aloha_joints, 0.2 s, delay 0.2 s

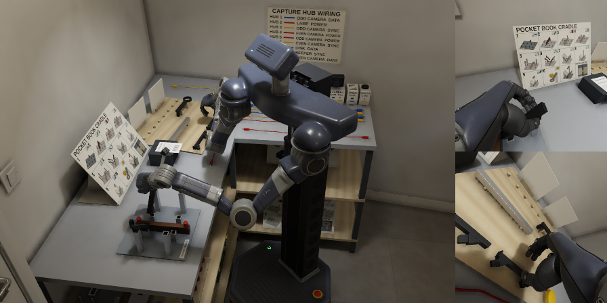R joints 91 34 39 94 12 -97 -76, -62 -653 82, -20 -17 -97, 59 -81 2, 28, tips 15 25 124, 24 68 126, 6 68 125, -10 40 66, -21 39 59. L joints -19 56 -32 62 55 -68 16, 469 -251 158, -41 -41 -81, -71 70 0, 15, tips 14 -30 125, 23 -59 125, 6 -61 125, -10 -43 56, -22 -42 51. Torso joints 559. Base. Camera 925 1011 1260, -44 -67 -60, -82 57 -5
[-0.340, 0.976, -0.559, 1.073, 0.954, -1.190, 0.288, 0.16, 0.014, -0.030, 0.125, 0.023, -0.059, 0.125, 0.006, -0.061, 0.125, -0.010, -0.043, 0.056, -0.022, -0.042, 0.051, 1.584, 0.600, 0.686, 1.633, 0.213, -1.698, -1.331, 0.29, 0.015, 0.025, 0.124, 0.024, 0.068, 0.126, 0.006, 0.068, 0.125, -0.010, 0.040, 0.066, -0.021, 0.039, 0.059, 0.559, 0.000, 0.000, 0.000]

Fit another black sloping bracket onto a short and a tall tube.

[-0.340, 0.977, -0.560, 1.073, 0.954, -1.190, 0.288, 0.00, 0.017, -0.049, 0.119, 0.021, -0.048, 0.121, 0.005, -0.053, 0.122, -0.011, -0.042, 0.056, -0.021, -0.042, 0.050, 1.591, 0.598, 0.682, 1.603, 0.197, -1.672, -1.334, 0.29, 0.015, 0.026, 0.124, 0.024, 0.068, 0.126, 0.006, 0.068, 0.125, -0.010, 0.040, 0.066, -0.021, 0.039, 0.059, 0.559, 0.000, 0.000, 0.000]
